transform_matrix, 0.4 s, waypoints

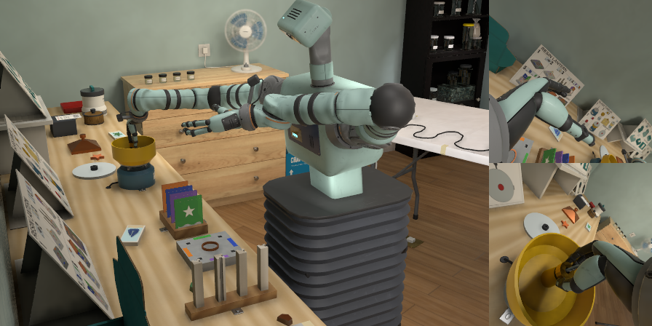R 459 -592 157, 0 0 -100, 3 -100 0, 27, tips 13 19 105, 18 61 105, 3 57 105. L 431 83 414, 28 -96 -5, -90 -28 33, 81, tips 13 10 103, 18 -89 104, 3 -89 105. Base. Camera 873 1372 783, -37 -86 -34, -92 40 -2
right matrix: 1.000 0.026 -0.004 0.459 0.026 -1.000 0.004 -0.592 -0.004 -0.004 -1.000 0.157; gripper: 0.027; thumb: 0.013 0.019 0.105; index: 0.018 0.061 0.105; middle: 0.003 0.057 0.105
left matrix: 0.330 -0.901 0.282 0.431 0.047 -0.282 -0.958 0.083 0.943 0.329 -0.051 0.414; gripper: 0.081; thumb: 0.013 0.010 0.103; index: 0.018 -0.089 0.104; middle: 0.003 -0.089 0.105
base: 0.000 0.000 0.000

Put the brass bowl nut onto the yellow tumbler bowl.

right matrix: 0.620 0.784 -0.006 0.460 0.784 -0.620 0.005 -0.592 0.001 -0.008 -1.000 0.157; gripper: 0.034; thumb: 0.013 0.015 0.105; index: 0.018 0.062 0.105; middle: 0.003 0.062 0.105
left matrix: 0.330 -0.901 0.283 0.431 0.047 -0.283 -0.958 0.082 0.943 0.329 -0.051 0.414
